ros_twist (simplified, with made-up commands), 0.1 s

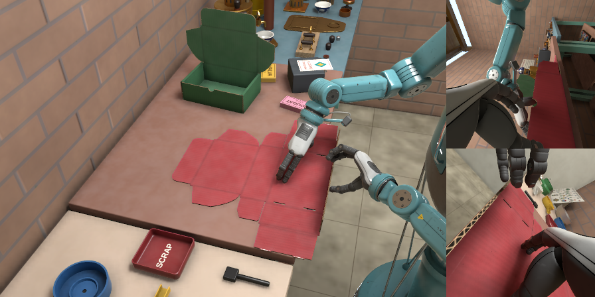R 475 -25 14, 23 -5 -97, 24 97 1, 96, tips 15 -12 122, 21 106 124, 3 106 125. L 359 47 82, 79 -18 -58, -19 83 -52, 64, tips 17 -5 124, 21 -84 125, 4 -84 125. Base. Camera 327 898 849, 28 -72 -64, -95 -32 -5

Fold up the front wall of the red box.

right_twist: {linear: {x: 0.000, y: 0.000, z: 0.000}, angular: {x: 0.00, y: 0.00, z: 0.00}}
right_gripper: {position: 0.088}
right_thumb: {thumb_x: 0.000, thumb_y: 0.000, thumb_z: 0.000}
right_index: {index_x: 0.000, index_y: 0.000, index_z: 0.000}
right_middle: {middle_x: 0.000, middle_y: 0.000, middle_z: 0.000}
left_twist: {linear: {x: 0.089, y: 0.010, z: -0.042}, angular: {x: -0.19, y: 0.26, z: -0.19}}
left_gripper: {position: 0.055}
left_thumb: {thumb_x: 0.000, thumb_y: 0.000, thumb_z: 0.000}
left_index: {index_x: 0.000, index_y: 0.000, index_z: 0.000}
left_middle: {middle_x: 0.000, middle_y: 0.000, middle_z: 0.000}
cmd_vel: {linear: {x: 0.000, y: 0.000}, angular: {z: 0.00}}
